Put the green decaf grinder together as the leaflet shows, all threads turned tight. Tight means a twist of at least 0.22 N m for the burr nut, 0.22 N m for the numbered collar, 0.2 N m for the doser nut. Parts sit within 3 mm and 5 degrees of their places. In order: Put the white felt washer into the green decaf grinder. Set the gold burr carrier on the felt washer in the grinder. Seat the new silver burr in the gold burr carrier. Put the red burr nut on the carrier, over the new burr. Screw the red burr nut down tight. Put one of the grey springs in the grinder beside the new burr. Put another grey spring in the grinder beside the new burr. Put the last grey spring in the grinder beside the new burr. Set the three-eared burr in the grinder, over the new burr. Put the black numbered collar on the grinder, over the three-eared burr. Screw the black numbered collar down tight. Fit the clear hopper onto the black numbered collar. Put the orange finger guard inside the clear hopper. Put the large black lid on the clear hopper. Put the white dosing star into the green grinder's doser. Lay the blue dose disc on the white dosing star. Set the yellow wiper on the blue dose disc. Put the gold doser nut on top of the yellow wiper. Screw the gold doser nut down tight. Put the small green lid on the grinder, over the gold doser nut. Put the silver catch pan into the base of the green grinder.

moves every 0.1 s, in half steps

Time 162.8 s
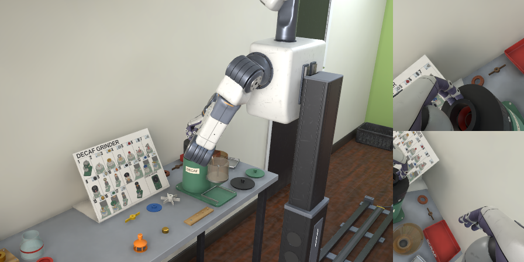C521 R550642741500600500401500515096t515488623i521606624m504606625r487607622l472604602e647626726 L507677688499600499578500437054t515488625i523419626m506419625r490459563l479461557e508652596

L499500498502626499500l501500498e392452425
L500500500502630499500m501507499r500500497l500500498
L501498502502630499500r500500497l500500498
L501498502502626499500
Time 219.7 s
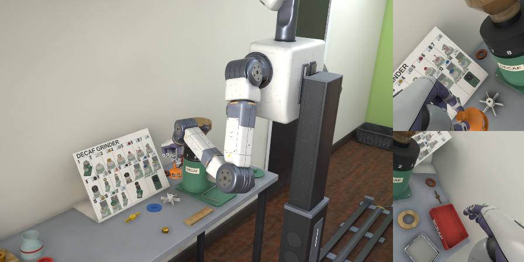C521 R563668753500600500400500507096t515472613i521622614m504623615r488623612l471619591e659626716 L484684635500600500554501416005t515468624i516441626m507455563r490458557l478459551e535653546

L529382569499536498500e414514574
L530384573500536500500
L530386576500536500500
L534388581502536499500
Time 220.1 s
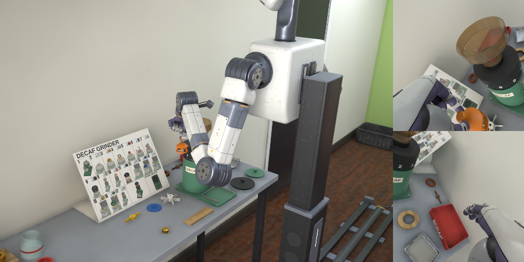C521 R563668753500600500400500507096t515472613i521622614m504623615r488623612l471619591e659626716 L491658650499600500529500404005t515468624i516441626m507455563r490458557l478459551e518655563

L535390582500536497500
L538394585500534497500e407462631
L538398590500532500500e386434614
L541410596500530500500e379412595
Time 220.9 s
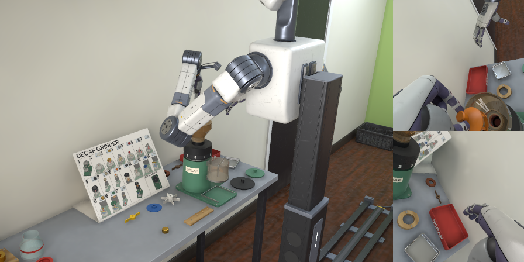C521 R563668753500600500400500507096t515472613i521622614m504623615r488623612l471619591e659626716 L505629684500600499491499400005t515468624i516441626m507455563r490458557l478459551e487636602

L513600528502512499500
L505620509502508499500
L498614501
L499588498
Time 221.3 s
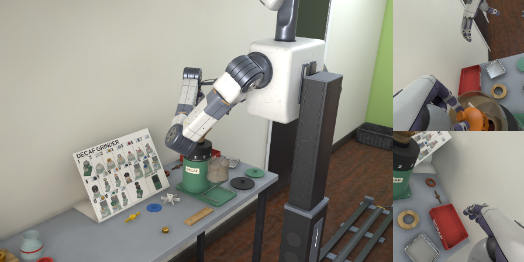C521 R563668753500600500400500507096t515472613i521622614m504623615r488623612l471619591e659626716 L507647688500600499485499401005t515468624i516441626m507455563r490458557l478459551e492642595

L500562500
L500530500
hold
L500500500
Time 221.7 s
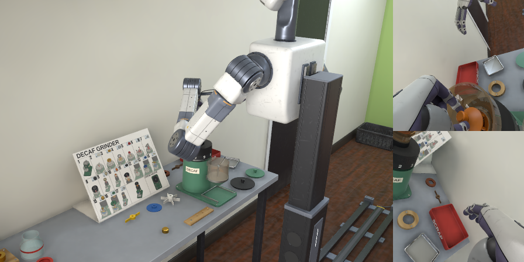C521 R563668753500600500400500507096t515472613i521622614m504623615r488623612l471619591e659626716 L507657688500600500485500401005t515468624i516441626m507455563r490458557l478459551e494645591

hold
Lt504486496i503515494r500499499
hold
L500502503502500499500
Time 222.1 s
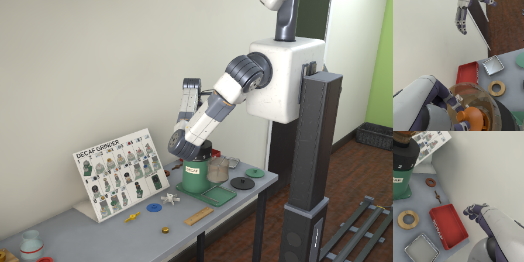C521 R563668753500600500400500507096t515472613i521622614m504623615r488623612l471619591e659626716 L507657688500600500485500401006t516469624i516441626m507455563r490457556l478459551e494645591

L500504503
L500508503t501485496
L500510500
L500510500
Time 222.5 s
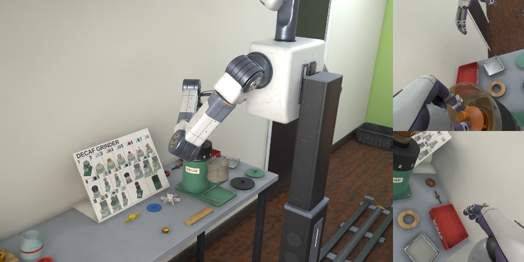C521 R563668753500600500400500507096t515472613i521622614m504623615r488623612l471619591e659626716 L507658688501600500485501401006t517469624i517441626m507455563r490457556l478459551e495645591

L500510500
L500510500
L500512500
L500510500
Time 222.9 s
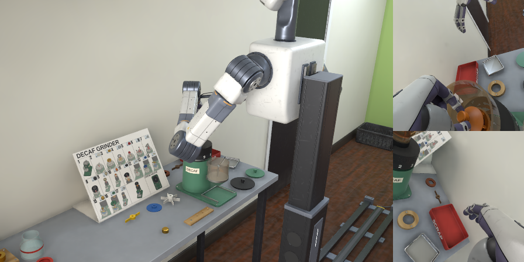C521 R563668753500600500400500507096t515472613i521622614m504623615r488623612l471619591e659626716 L507660688501600500485501401006t517469625i517441626m507455563r490457556l478459551e495646590

L500510500
hold
L500506500
L500504500
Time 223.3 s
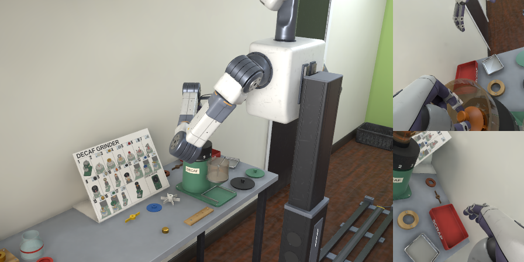C521 R563668753500600500400500507096t515472613i521622614m504623615r488623612l471619591e659626716 L507662688501600500485501401006t517469625i517441626m507455563r490457556l478459551e496646590

L500504500
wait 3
Ri500499500
Rt500503503i501495504m500497502r500492503l500499501
Rt502508506i502490508m501492506r499459505l502478513
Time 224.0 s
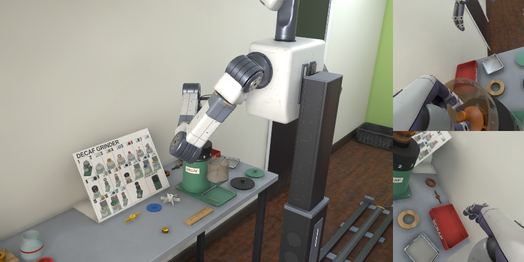C521 R563668753500600500400500507096t515472614i522621615m504622615r488621612l471619591e659626716 L507662688501600500485500401006t517469625i517441626m507455563r490457556l478459551e496646589

Rt501513508i502487509m502487509r501425481l505442511
Rt502513507i501487507m502487508r502431456l507426483
Ri501492503r502462455l506446456
Rt499504502r501492474l503477462
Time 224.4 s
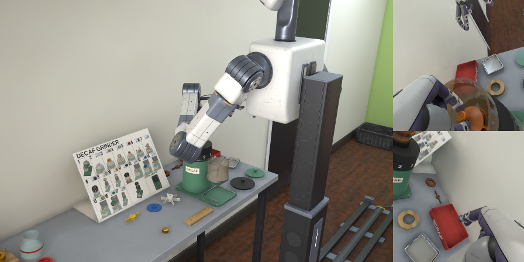C521 R563668753500600500400500507096t517485622i523607624m506609624r489544584l477548591e659626716 L507662688501600500485501401006t517469625i517441626m507455563r490457556l478459551e496646589

Rr501499490l500497481
Ri500503499l501500497
R500502497t499512502i500491500m500488501r500499497l501501497 Lt500492498i501507498
R500508490t499514502m500487500 Lt500499500i500501500
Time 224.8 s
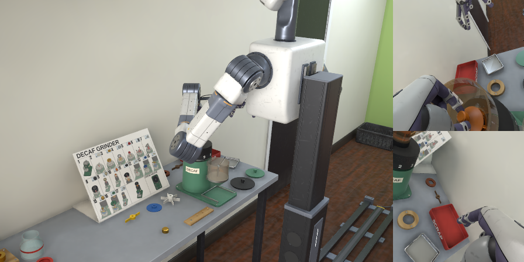C521 R563668753500600500400500507096t515489623i524601626m506604625r490541567l479538562e659626716 L507662688501600500485501401006t517469625i517441626m507455563r490457556l478459551e496646589

R501516479t500514501i500490500m500488500 Lt500502500i500498500
R501526469t500508500i500491499m500489499l500500499 Lt500504500i499496500
R500534459500498500500i500490500m500488500 Lt500507499i499491499m500500502r500501502l500501502
R500542449i500489500m500488500 Lm500501506r500503503l501503503
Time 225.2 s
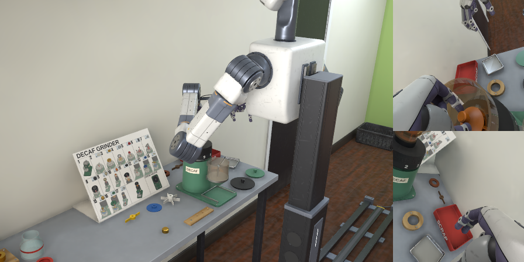C521 R563672747500600500400500506067t515505626i524586625m506587625r490540566l479539560e661628713 L507662688501600500485501401013t516473625i516436626m507455564r490457556l478459551e496646589

R501546443500498500500t500502498i500488500m500488500 L500488500t499502500i499495500m500501504r500502506l500502505
R501552440500498500500t500508499i500488500m500488500 L502468499m500501507r500501504l500501503
R501552440t500511500i500495500m500495500 L500444500l500500502
R501554440500496500500t500512500i500496500m500496500 L499428498m500500505r500500502l501500502
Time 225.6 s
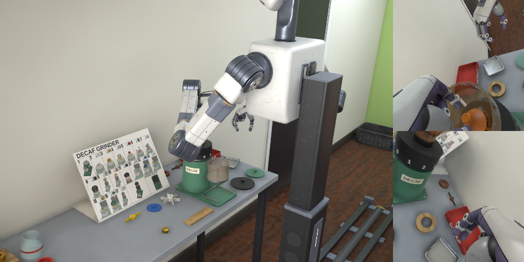C521 R563682736500600500400500505047t515511624i524573626m506573625r490540566l479539560e663632706 L507657688501600501485501401017t515476625i515431626m507456571r490460562l478461556e494645591

R500554439t500511500 L488428484500498500500r500500502
R499552442500496500500t500502500i500496500m500496500r500500499l500500499 L472446461500494500500r500500502
R501554440t500503500i500499500m500499500r501500500 L449474433500490500500m500500501r500500502l500500502e482496445
R499554442500498500500t500503500i500499500m500498500 L432496409500486500500r500500502
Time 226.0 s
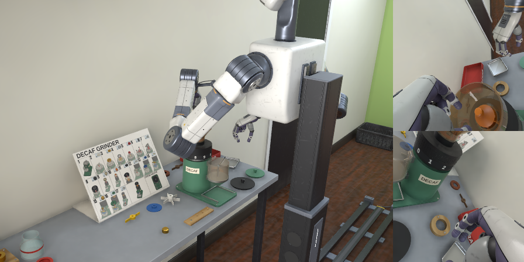C521 R563691726500600500400500503037t515519624i524570626m506571625r490540566l478539559e664636698 L503646684500600501487501401017t515475625i515431626m507456573r490460564l479461558e490642589

R498556440500498500500t501510499i500497499m500497499r500500498l501500498 L422514393499482498500r500500502
R499554442500496500500t500502500i500501500m500501500r499500500l500500501 L418524391497480500500
R501556443500496500500l500500501e495520453 L419532393498478501500
R502558448r500500501 L422536396500478500500
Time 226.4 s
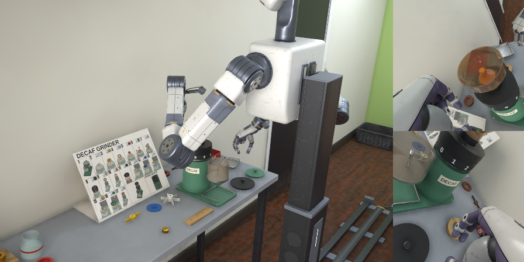C521 R563702715500600500400500501030t516524624i524569625m506570625r490540565l479539559e663640689 L488649664501600500499500400017t515475625i515431626m507456574r490460566l478461559e489641565

R500560449500498500500 L422540396500478500500
R501562450500498500500 L422542396500478500500e531472385
R499560454500496500500 L422544396498478501500e533468394
R502558460 L422544396498480501500e535464403
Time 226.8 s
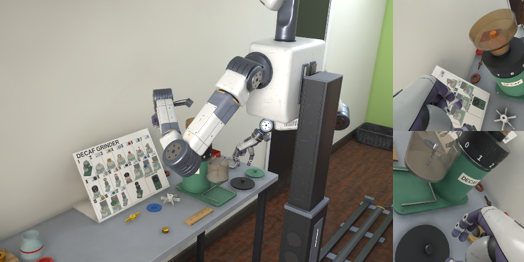C521 R563715704500600500400500499034t515522624i524571626m506571625r490540566l478539560e661643681 L471658641501600501516501401017t515475625i515431626m507456574r490460566l478461559e495635542

R500550472 L424542402498482501500e531462417
R502542480 L430540410500484500500e530466432
R498532488 L445534428500488500500
R501524494 L460526447
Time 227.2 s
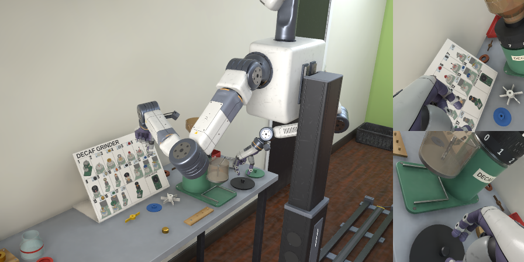C521 R563724699500600500400500498034t515522624i524571626m506571625r490540566l478539560e659645678 L458666623501600501527501404017t515475625i515431626m507456574r490460566l478461559e500629528

R499516498 L478514472500496500500
L490506488
hold
hold
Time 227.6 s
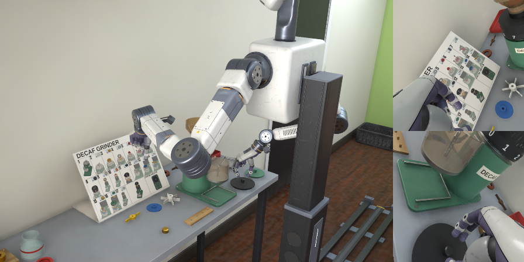C521 R563726699500600500400500498034t515522624i524571626m506571625r490540566l478539560e659646678 L455668619501600501528501404017t515475625i515431626m507456574r490460566l478461559e502627525

hold
R500514500500498500500
R501530502t500506500i500494500m500495500
R500536503
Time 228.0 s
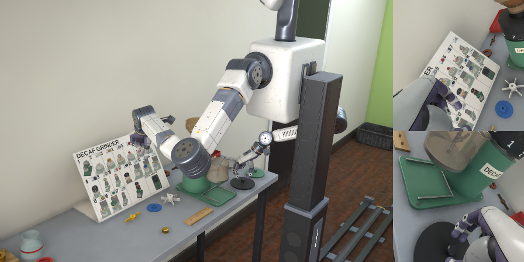C521 R563729699500600500400500497029t515525625i524568626m506569625r490540566l478539560e658646679 L455668619500600501528501404017t515475625i515431626m507456574r490460566l478461559e502627525

R500532503t500506500i500494500m500495500
R500520500t500505500i500494500m500495500
Rt500504500i500494500m500495500
Rt500504500i500494500m500495500
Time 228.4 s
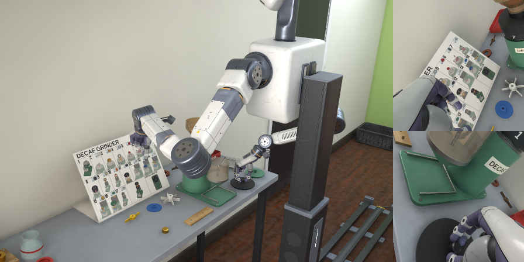C521 R563733699500600500400500497016t515531625i524561626m506563625r490540566l478539560e656647680 L455668619501600501528501404017t515475625i515431626m507456574r490460566l478461559e501627525

Rt500505500i500494500m500495500
Rt500505500i500493500m500495500
Rt500500499i500499499m500495500
Rt500506498i499496498m500498499
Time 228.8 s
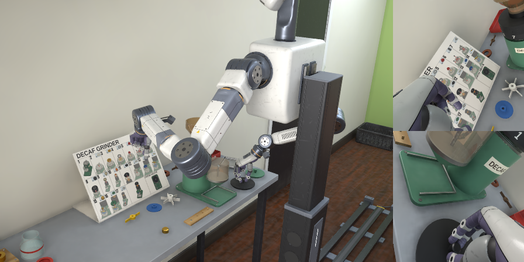C521 R563733699500600500400500497012t515531625i524557626m506558626r490540566l478539560e656647680 L455668619501600501528501404017t515475625i515431626m507456574r490460566l478461559e501627525

Rt501514495i498493497m500496497r500501498l501500498
Rt502521493i498491497m499494496r500500497
R500498500t502516495i498492497m499495497l501501497
R500490500m500494498r500500497
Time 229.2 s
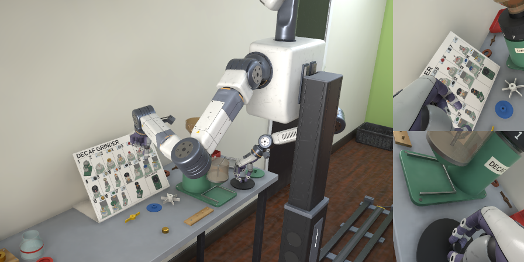C521 R563733699500600500400500497010t515533624i524557626m506559625r490540563l479540557e656647680 L455668619501600501528501404017t515475625i515431626m507456574r490460566l478461559e501627525

R502476503r500500497l501500497
R506452511i499491497r500500497l500500498
R512430518
R517406527t502516495i498491497m499493497r500501497l500500498e541470513
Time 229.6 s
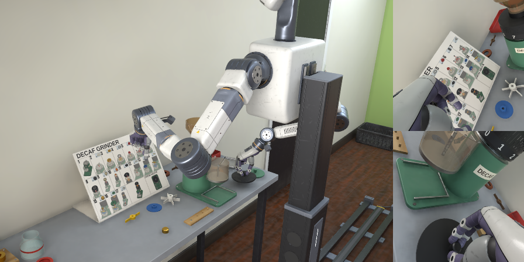C521 R564725701500600500400500497010t515533624i525557626m507559625r490540560l479540555e660644681 L455668619501600501528501404017t515475625i515431626m507456574r490460566l478461559e502627525

R518386532t502518494i497491497m499492496l500501498
R513374533t503520493i497490496m499491495r500501497l500501498
R509370531i498489496l500501498
R500370528500500500500r499501498
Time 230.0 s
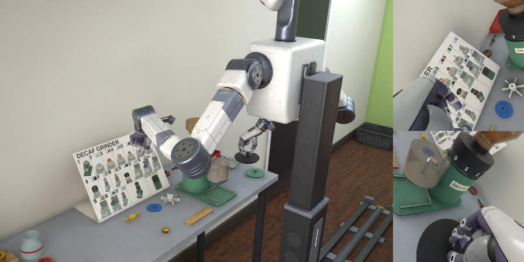C521 R567698708500600500400500497009t515533624i524557626m506558625r490541557l478541552e668637687 L455668619501600501528501404017t515475625i515431626m507456574r490460566l478461559e501628525

R492366525m500492496l500501499e511474542
R479370519
R468372515
R453376509
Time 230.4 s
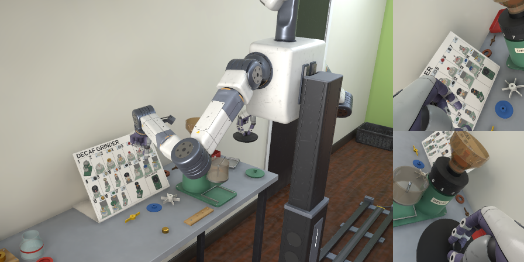C521 R563673711500600500400500497009t515534624i525556626m506559625r490542556l478542551e668633696 L455668619500600501528501404017t515475625i515431626m507456574r490460566l478461559e501628525

R441380503
R425390493e398532577
R413402485e371538573
R398416474e344542564
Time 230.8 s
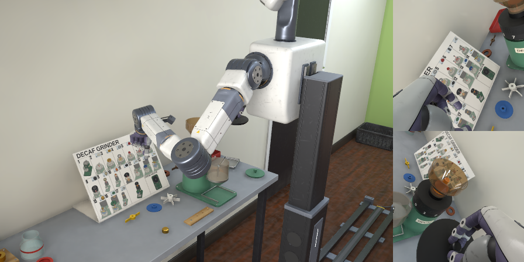C521 R551654710500600500400500497009t515534624i525556626m506559625r490542556l478542551e650638711 L455667619500600501528500404017t515475625i515431626m507456574r490460566l478461559e501627525

R390430468e329534549
R383446460e326528529
R380458453
R379474445
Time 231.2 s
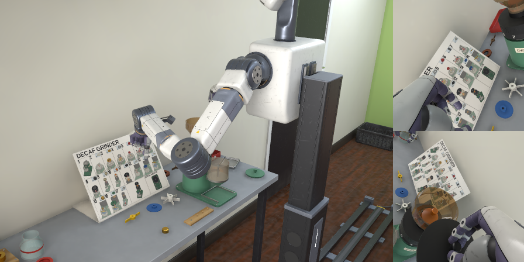C521 R526642701500600500400500497009t515534624i525556626m506559625r490542556l478542551e617644718 L455668619500600501528500404017t515475625i515431626m507456574r490460566l478461559e501627526

R381488441
R400504439
R423518442
R458524457
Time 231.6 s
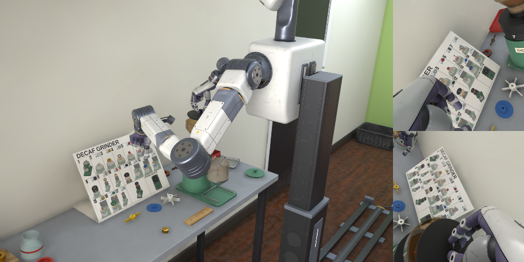C521 R507643690501600500400501497009t515534624i525556626m506559625r490542556l478542551e594645713 L455668619501600501528501404017t515475625i515431626m507456574r490460566l478461559e501627525

R486522473
R501514489
R502506496
hold
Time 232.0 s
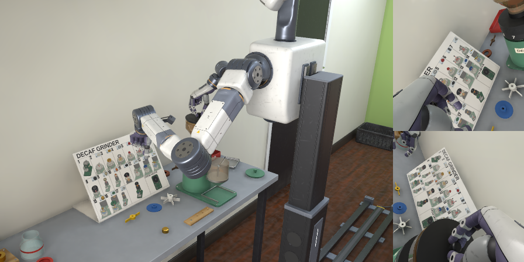C521 R507646688500600500400500497009t515534624i525556626m506559625r490542556l478542551e594646711 L455667619500600501528501404017t515475625i515431626m507456574r490460566l478461559e501627525

hold
R500500500
R502500499500502500500
R502502499
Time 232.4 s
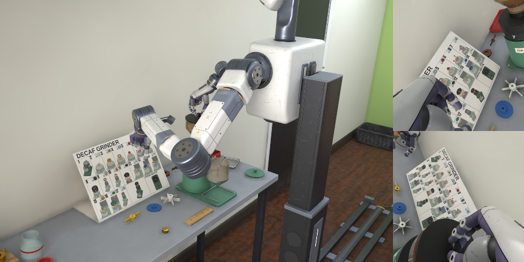C521 R507646687500600500400500498009t515534624i525556626m506559625r490542556l478542551e594646711 L455668619501600501528501404017t515475625i515431626m507456574r490460566l478461559e501627525

R500504497500502500500
R500506497
R500508497
R500510500
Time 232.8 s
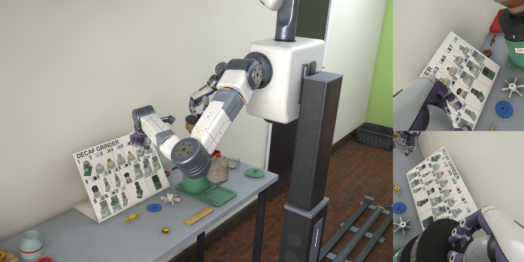C521 R507647687500600500400500499009t515534624i525556626m506559625r490542556l478542551e594647710 L455668619501600501528501404017t515475625i515431626m507456574r490460566l478461559e501627525

R501508502
R501508502
R500506500
R500506500t503520493i497489495r500501500
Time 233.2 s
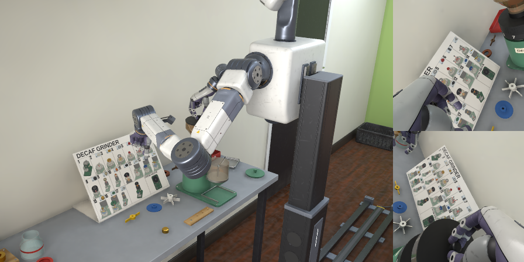C521 R507649687500600500400500499009t515534624i525556626m506559625r490542556l478542551e596647710 L455668619501600501528501404017t515475625i515431626m507456574r490460566l478461559e501627525

R500504500
R500506500
hold
hold
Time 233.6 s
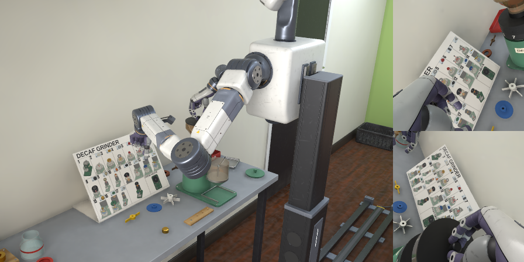C521 R507650687500600500400500499009t516534624i525556625m506559625r490543556l478542551e596647710 L455668619501600501528501404017t515475625i515431626m507456574r490460566l478461559e501627525

hold
Rt501510497i498494498m500496498 L508516514500498500500t500503500i500497500
Rt499500500i500499500m500499500 L517536530500492500500
Rt500498500i500502500m500502500 L531564552500484500500
Rt500496500i500504500m500504500 L538584567498476501500
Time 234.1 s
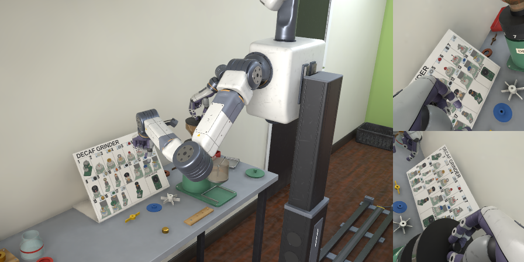C521 R507650687500600500400500499012t515532624i525557626m506560625r490543556l478542551e596647710 L458674624501600501533500406021t515478625i515428626m507456574r490460566l478461559e504633529

Rt500493500i501510500m500508500r500499502l500499501 L547600578500468500500e565592578
R500498500i499511500m500508500r500497503l500500503 L548604579500464500500e581592589
R500478500t500497500i499506500m500504500r500498506l500499503 L550608578500462500500
R502458503r500499504l501498506 L547608575500462503500
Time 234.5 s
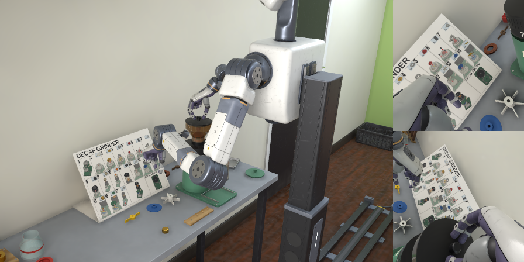C521 R507649687500600500400500499027t515526624i524568625m507568625r490540559l478541554e595647710 L467694639501600501553500415021t515478625i515428626m507456574r490460566l478461559e518650546

R514450517r500500503 L545612572500462503500
R532460536500502500500r500500502l500500503 L542614569498464501500
R557482567r500500502l500500502 L539612561500468500500e554526580
R578506591500504500500r500500502e597496532 L532602549500474500500e515512554
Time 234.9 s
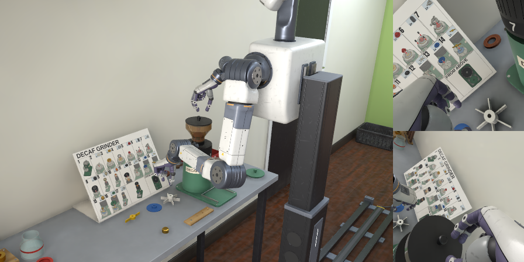C521 R512641693500600500400500499027t515526624i524567625m507567625r490540563l478540558e597645714 L475715653501600501572500430021t515478625i515428626m507456574r490460566l478461559e533659564

R589526605r500500502e628494528 L518582529500482503500e488504527
R592536606499504498500r500500502l501500501e639488520 L510556515501488502500e484500515
R591542604499504498500e641478513 L503528503e488498504
R588546604500504500500e635472502 L499510498500498500500
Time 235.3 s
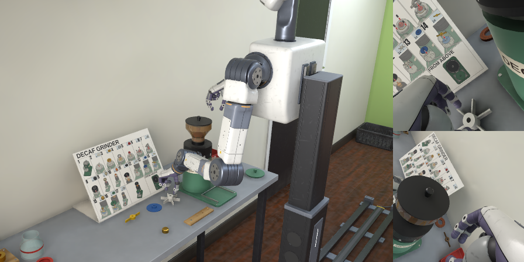C521 R530647714500600500400500502027t515526624i524567625m507567625r490540566l479539560e623642719 L478727657500600501578501437021t515478625i515428626m507456574r490460566l478461559e531659568

R588550604502504499500e626468494 L499502498
R588552604502504499500e614466488
R587554602500504500500
R586556601500504500500
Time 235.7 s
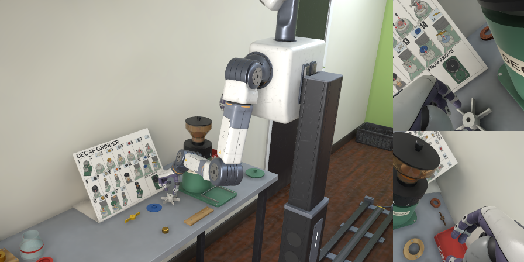C521 R547657734500600500400500505027t515526624i524567625m507567625r490540566l479539560e646636717 L477728657500600501578501437021t515478625i515428626m507456574r490460566l478461559e531659568

R579552593500504500500
R572548583502504499500
R556536563e530490486
R537524542
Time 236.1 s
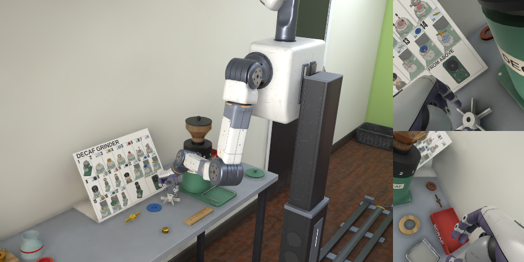C521 R561666750500600500400500507027t515526624i524567625m507567625r490540566l479539560e657631714 L477728657500600501578501437021t515478625i515428626m507456574r490460566l478461559e531659568

R516512520
hold
hold
R499500498
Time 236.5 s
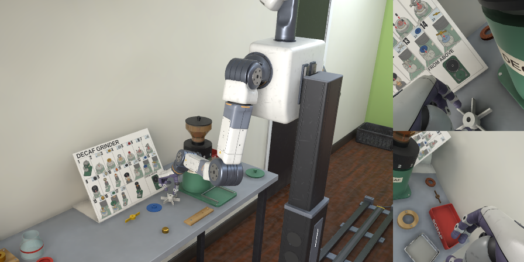C521 R563668753500600500400500507027t515526624i524567625m507567625r490540566l479539560e657631714 L477728657500600501578501437021t515478625i515428626m507456574r490460566l478461559e531659568

hold
L500508500
L503520500e494498502
L503530500t500494500i500506500e488498504
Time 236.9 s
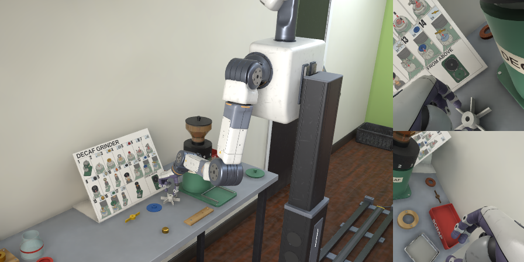C521 R563668753500600500400500507027t515526624i524567625m507567625r490540566l479539560e657631713 L478729657500600500578500437021t515478625i515428626m507456574r490460566l478461559e531659569

L502532499
L502526499t500494500i500507500
Lt499495500i500507500
Lt500499500i500502500
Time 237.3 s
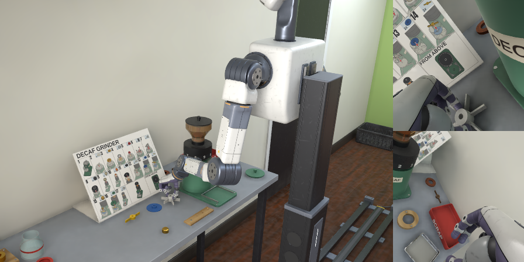C521 R563668753500600500400500507027t515526624i524567625m507567625r490540566l479539560e657631713 L478734657500600501578500437012t515473625i515434626m507456574r490460566l478461559e530659569

Lt500495498i501506498r500500499
Lt501490497i501509497m500500497r500500497l501499498
R500500500 Li501509497
Lt501490498i501509498m500500497r500500497l501499497
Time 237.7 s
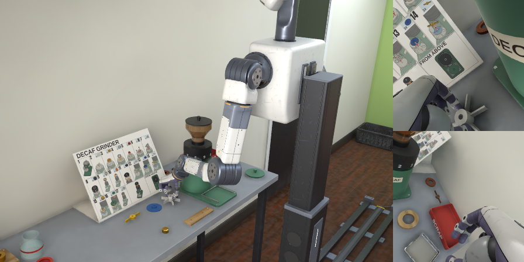C521 R563668753500600500400500507027t515526624i524567625m507567625r490540566l479539560e657631713 L478734657500600500578500437011t515472624i515436625m507456573r490460564l479461558e530659569

Lm500500497r500500497
Lm500500497l500500498
Lm500500497r500500497l500500498
L498496501
